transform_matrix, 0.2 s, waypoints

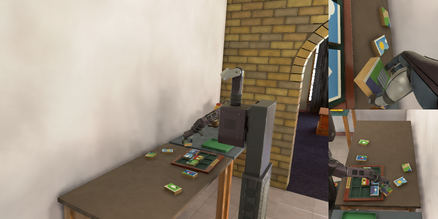R 515 -329 80, 24 -31 -92, 74 68 -4, 37, tips 13 5 105, 12 71 105, 5 38 52, -9 35 47, -18 35 43. Base. Camera -388 1450 767, 52 -83 -21, -84 -54 3
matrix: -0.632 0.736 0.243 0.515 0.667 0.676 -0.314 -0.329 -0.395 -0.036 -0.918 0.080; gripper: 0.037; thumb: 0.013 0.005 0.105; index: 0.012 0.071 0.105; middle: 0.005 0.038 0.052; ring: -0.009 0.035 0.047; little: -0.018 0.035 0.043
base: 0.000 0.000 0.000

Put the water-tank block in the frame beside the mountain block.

matrix: -0.739 0.613 0.280 0.506 0.552 0.788 -0.271 -0.327 -0.387 -0.045 -0.921 0.081; gripper: 0.022; thumb: 0.014 0.018 0.104; index: 0.014 0.060 0.104; middle: 0.005 0.037 0.053; ring: -0.008 0.035 0.048; little: -0.018 0.034 0.044
